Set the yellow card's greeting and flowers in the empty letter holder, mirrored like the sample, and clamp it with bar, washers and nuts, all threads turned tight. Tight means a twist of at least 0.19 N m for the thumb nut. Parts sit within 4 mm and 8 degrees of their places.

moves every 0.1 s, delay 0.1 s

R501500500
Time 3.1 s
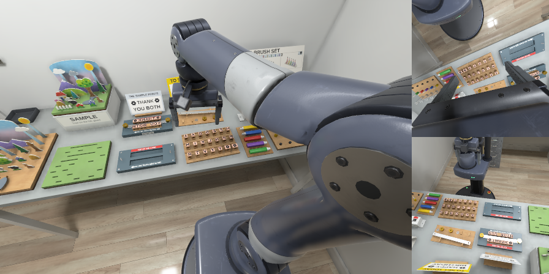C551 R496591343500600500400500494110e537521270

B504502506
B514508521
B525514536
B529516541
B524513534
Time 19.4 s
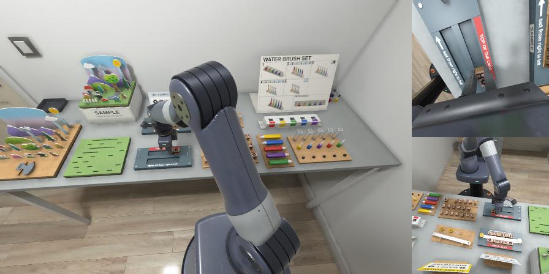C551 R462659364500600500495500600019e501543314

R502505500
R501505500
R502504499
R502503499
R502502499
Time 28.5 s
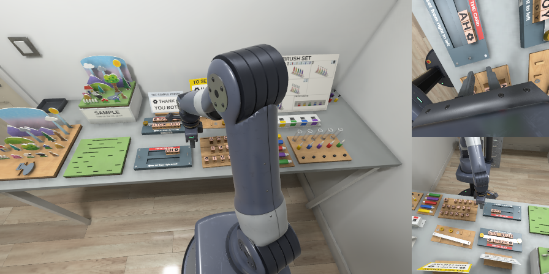C551 R491649367499600500493500600029e517534309

R553497504500499499500
R553499504
R553500504
R552501504
R553502504
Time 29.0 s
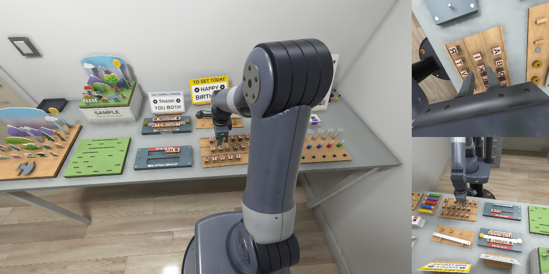C551 R520648369500600500492500600029e530531308

R553504504500499500500
R549508504
R542513503
R529515502
R513514501
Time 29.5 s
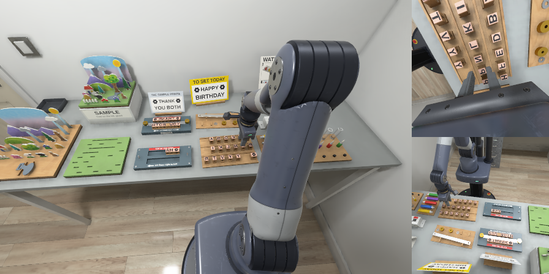C551 R546653371499600500491500600029e541533311

R503510500
hold
hold
hold
hold
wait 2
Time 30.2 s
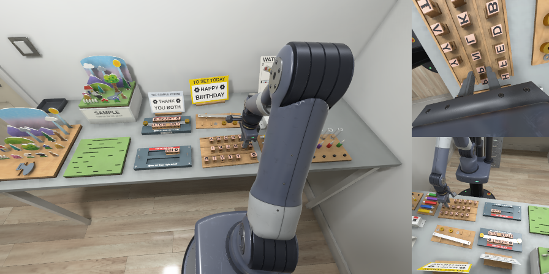C551 R547657371500600500491500600029e542534314

R499500500
hold
hold
R500501499
R500506499
R500511499
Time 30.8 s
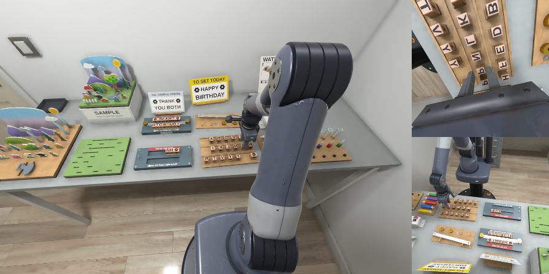C551 R547657371500600500491500600029e542535315

R500513499
R500511499
R500508500
R500505500
hold
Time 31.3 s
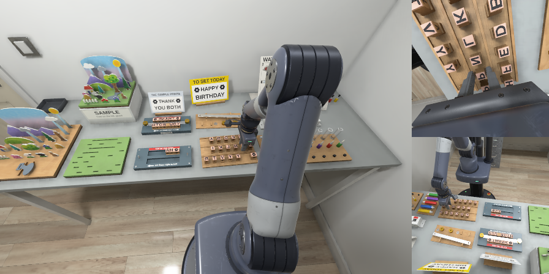C551 R547663371500600500491500600029e542537319

hold
R500499500500500500471
hold
hold
hold
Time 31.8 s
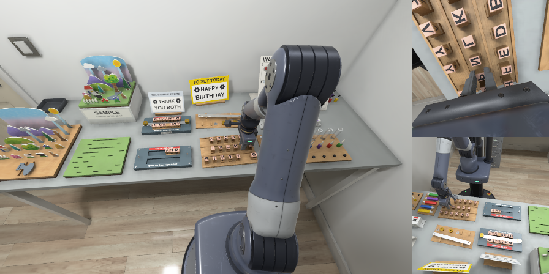C551 R547664371500600500491500600019e542537319

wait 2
R500488499
R498476499
R490469499
R479469498
R465476496
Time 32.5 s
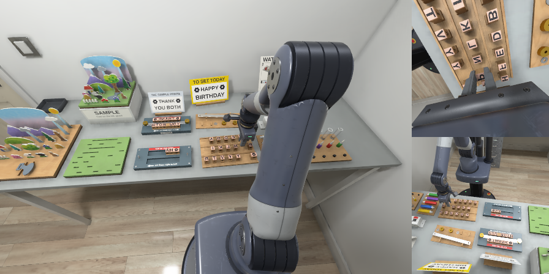C551 R543653371500600500491500600019e541534313

R455486495500501500500
R450492495
R449494495
R450496495
R449496495
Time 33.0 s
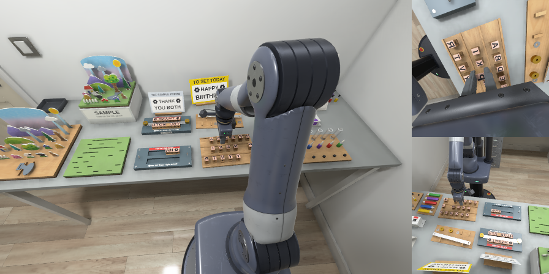C551 R518647369500600500492500600019e531531307

R449497495500501501500
R449498494
R449499495
R450500495
R450501495
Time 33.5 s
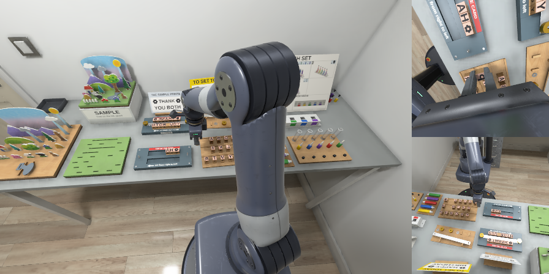C551 R490646367500600500493500600019e520532307

R450501495500501500500
R450502495
R450504495
R453507496
R457510496500501501500
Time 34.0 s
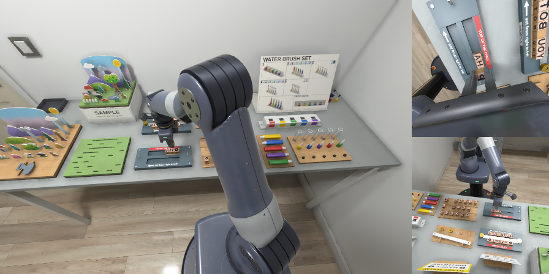C551 R462648364501600500494500600019e506538310

R472515497
R488519498
R498518500
R502514500
R502507500
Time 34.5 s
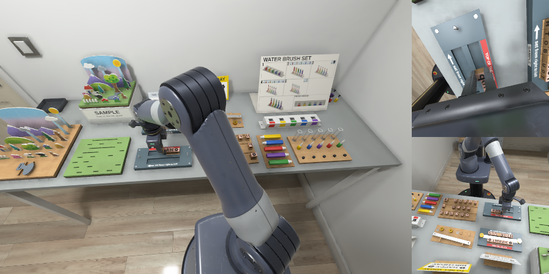C551 R451657364500600500495500600019e497545313

hold
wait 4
R502499499
hold
hold
hold
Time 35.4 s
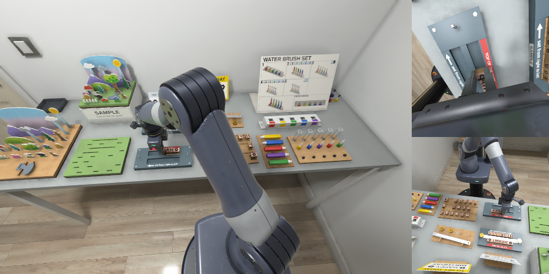C551 R452658363500600500495500600019e496546314

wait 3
R502501500
R503502500
R503504500500499500500
R503504500
R502504500
R501504500
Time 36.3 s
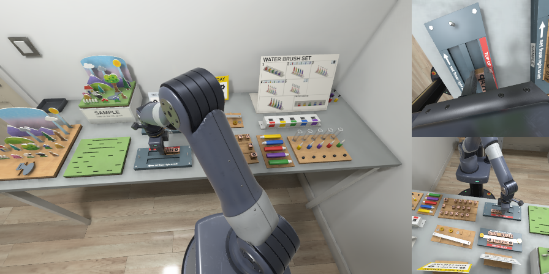C551 R453660364500600500494500600019e496547315

R501504499
R502503499
R502503500
R502502500
hold
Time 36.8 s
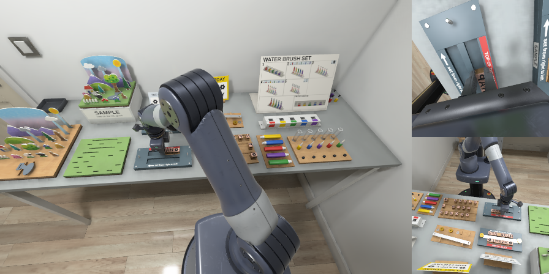C551 R453662364500600500494500600019e496548315

hold
R501500499500500500510
hold
hold
hold
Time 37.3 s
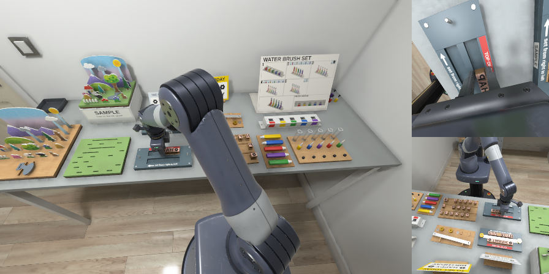C551 R453662364500600500494500600029e496547315

R502493500
R503482500
R513475501
R531476502
R546482503
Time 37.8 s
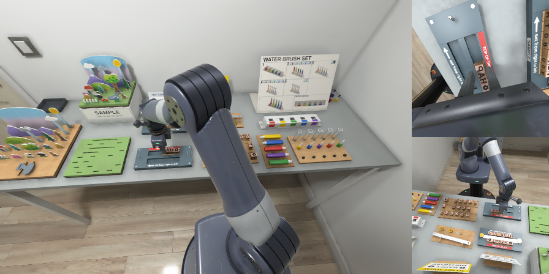C551 R457655364500600500494500600029e499544313

R553488504
R554492504
R555493504
R554494504500499499500
R554496504
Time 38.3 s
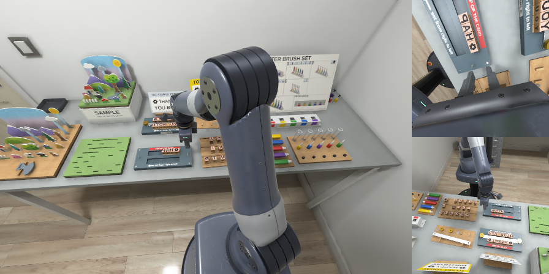C551 R486649366500600500494500600029e514535310

R554497504
R554497504
R554498504
R555499504501499500500
R554500504
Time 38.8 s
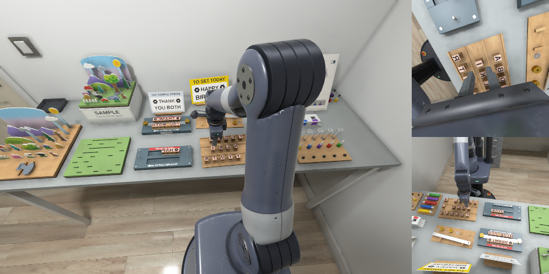C551 R515648369500600500493500600029e528531308

R553500504
R553502504
R553503504
R552507505
R545512504
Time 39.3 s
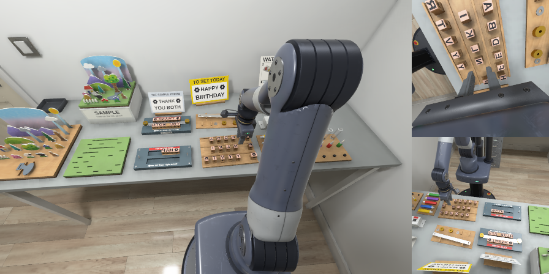C551 R544649371499600500492499600029e539531309

R533514503
R517514501500499499500
R505511500
hold
hold
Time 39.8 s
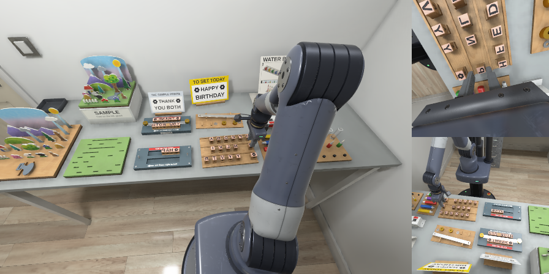C551 R556656372500600500491500600029e546535314

hold
R500500500
hold
R501505499
R502511499
R502514499
R501512499
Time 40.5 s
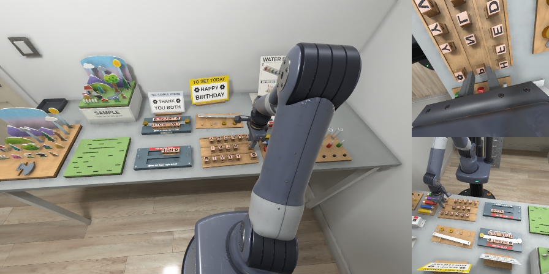C551 R556659372500600500491500600029e546536316

R500508499
R500505499
R500502500
hold
hold
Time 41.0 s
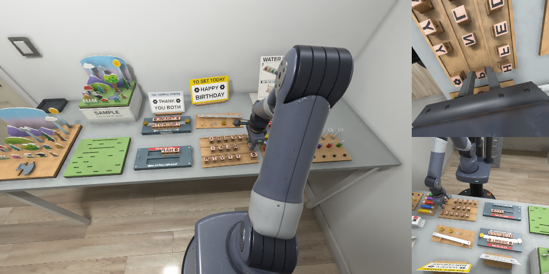C551 R556663372500600500491500600029e547538319

R500500499500500500471
hold
hold
hold
hold
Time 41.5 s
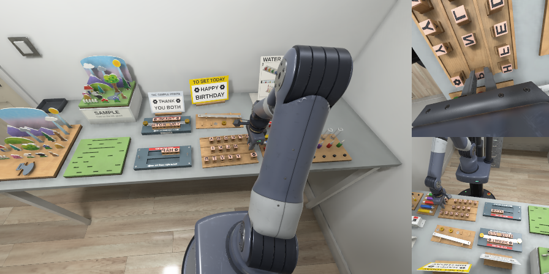C551 R556663372500600500491500600019e547538319

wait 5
R500488499
R498475499
R489469498
R477470498
R463478496
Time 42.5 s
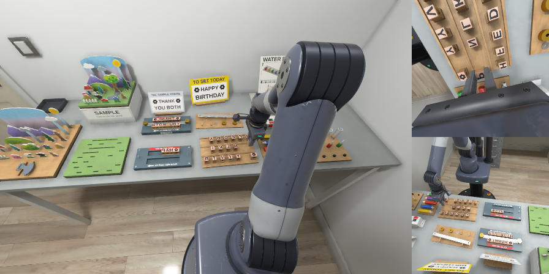C551 R553653371500600501491500600019e545534313

R453487495
R450492495500501501500
R449494495
R449496495
R448497495
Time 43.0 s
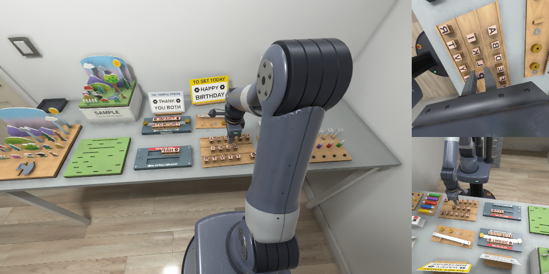C551 R527647369500600500492500600019e535530307

R448497495
R448497495500501500500
R449498495
R449499495
R449500495
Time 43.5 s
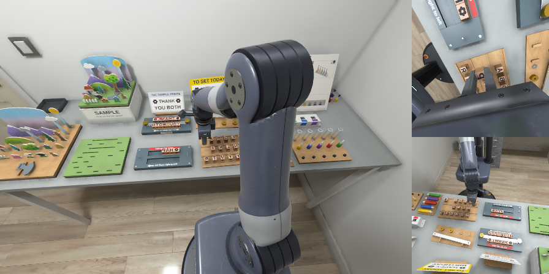C551 R498646367501600500493500600019e523531307

R449500495
R449501495500501501500
R448502495
R448503495
R450504495
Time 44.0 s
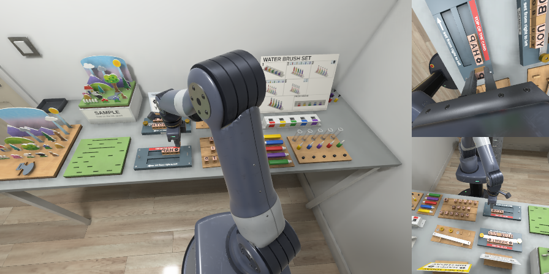C551 R469647365501600500494500600019e510536309

R451506496
R456509496
R471515497500501501500
R487519498
R497518500
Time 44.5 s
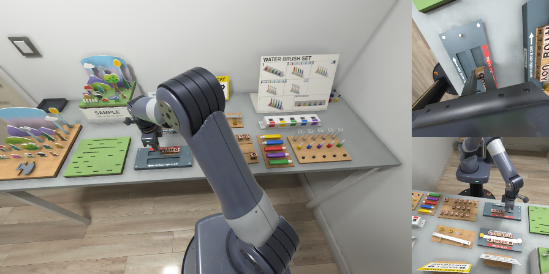C551 R447653363501600500495500600019e496545312

R501514500
R502508499
hold
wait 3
R502499500
hold
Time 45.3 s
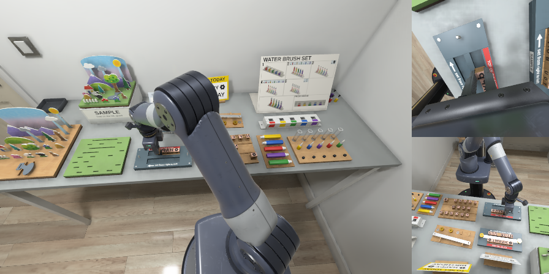C551 R447658363500600500495500600019e494548314

hold
hold
R502499500
R504500500
R506502501500499500500
R505503500
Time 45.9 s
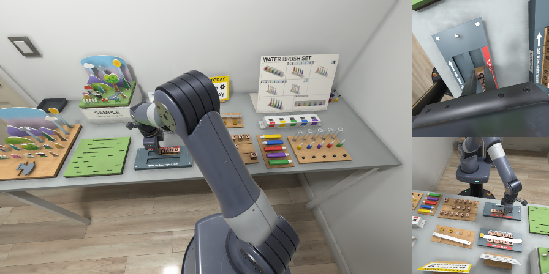C551 R448658363500600500495500600019e494547314

R503504500
R501504499
R501504499
R502504499
R502503500
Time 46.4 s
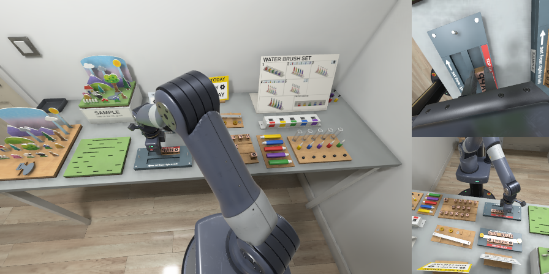C551 R449661364500600500494500600019e494548315

R502502500
hold
hold
R501499499500500500510
hold
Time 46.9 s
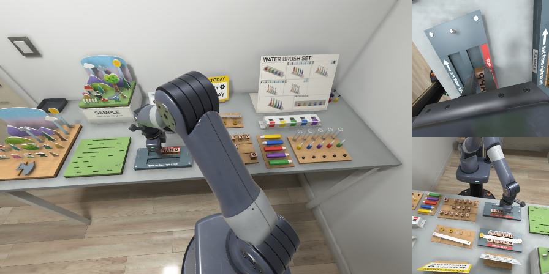C551 R449662364500600500494500600019e494549315

hold
hold
R501497500
R502486500
R507475499
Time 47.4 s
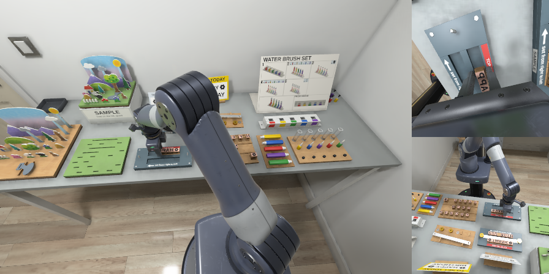C551 R450661364500600500494500600029e494548315

R525475497
R543479495
R553485494
R555490494500499500500
R555494495
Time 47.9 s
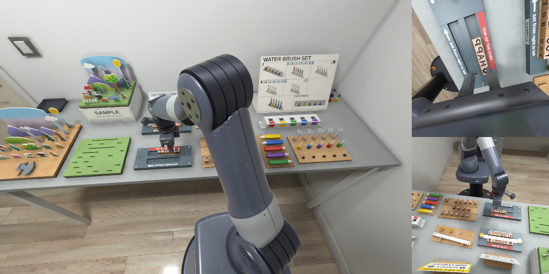C551 R468650362500600500494500600029e506538309

R556496495
R556497494
R555498494500499499500
R556499494
R556501495
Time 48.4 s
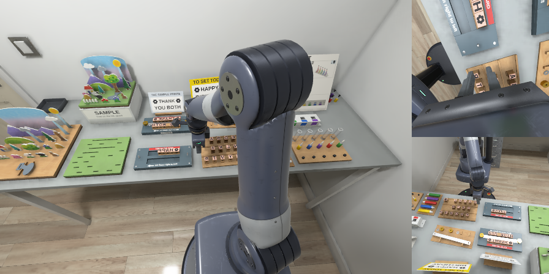C551 R498648359500600500492500600029e521530303

R555503495500499500500
R554505495
R549510495
R542515495
R524516498
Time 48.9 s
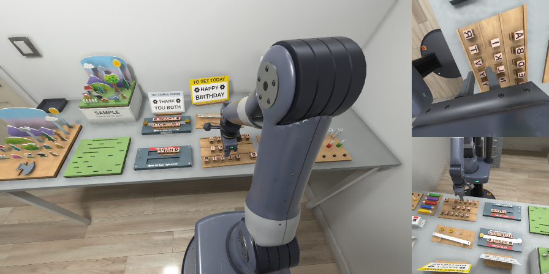C551 R526652356499600500491500600029e533528301

R509514500
R502508500
hold
hold
hold
hold
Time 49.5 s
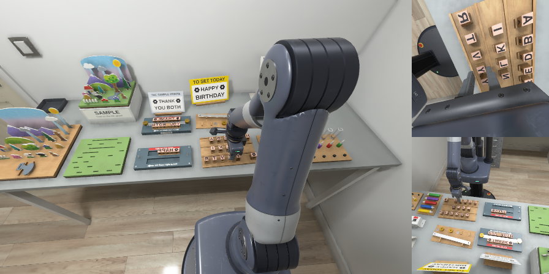C551 R531657355500600500491500600029e535529305

hold
R499500500
hold
R500500499
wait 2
R500506500
R500511500
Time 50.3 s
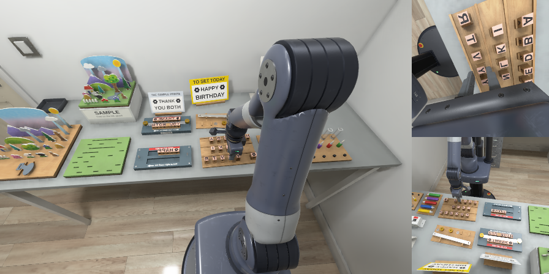C551 R530657355500600500491500600029e535530305

R500512500
R500511499
R500508499
R500504500
R501501500
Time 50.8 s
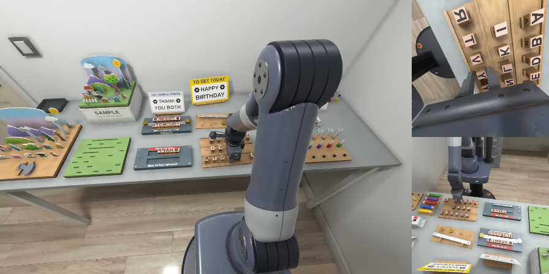C551 R530663355500600500491500600029e534532310

hold
hold
R500500500500500500471
hold
hold
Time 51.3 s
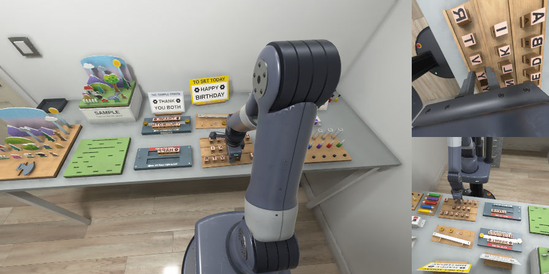C551 R530663355500600500491500600023e534532311

hold
hold
hold
R500487499
R498475500
R489468500
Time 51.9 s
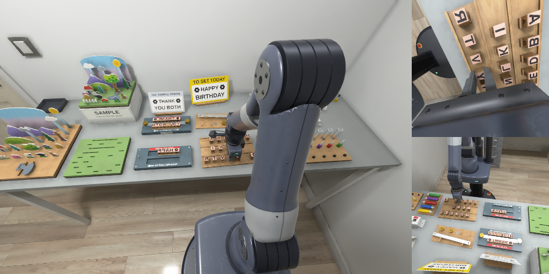C551 R530660355500600500491500600019e534531309

R477469501
R463476503
R453487503
R448492504500501500500
R448494504
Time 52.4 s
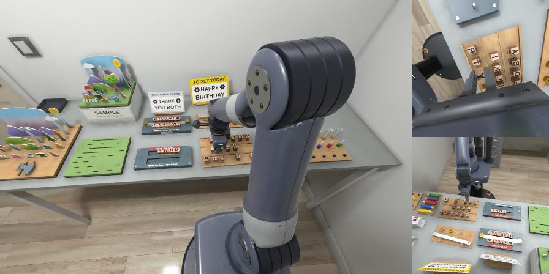C551 R512648357501600500491500600019e529528300

R447496504
R447497503
R447498503500501501500
R448499504
R449500504
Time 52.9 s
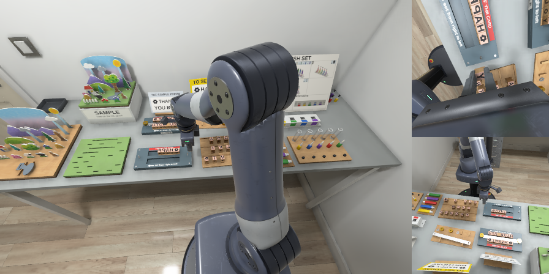C551 R483646359501600500493500600019e517531303

R448501504
R447502504500501501500
R448504504
R449507503
R454510503
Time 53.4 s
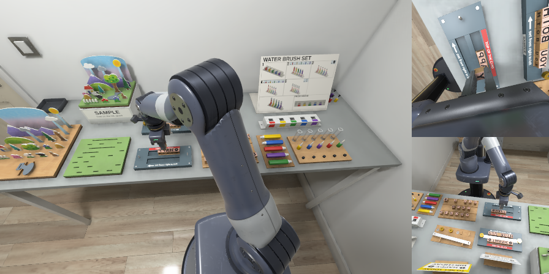C551 R454648362501600500494500600019e502540309

R470515502
R487519501
R497518500
R501514500
R502508500
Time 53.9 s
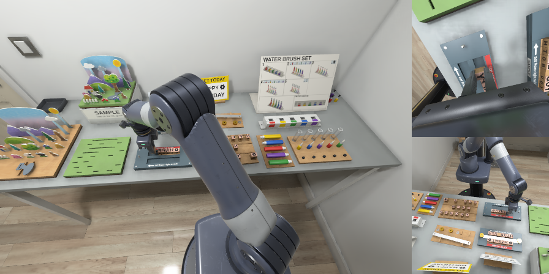C551 R442657363500600500494500600019e492548313

hold
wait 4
R502499499
hold
hold
hold
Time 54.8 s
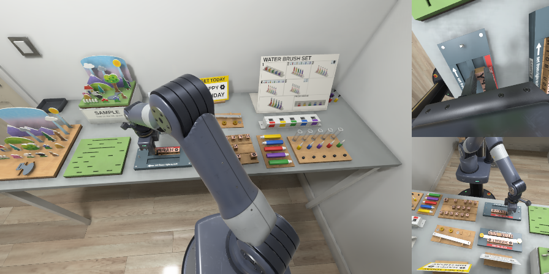C551 R443658363500600500494500600019e492549314

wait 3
R502500499
R504501500500501500500
R505502500
R503503500
R502504500
R501504500
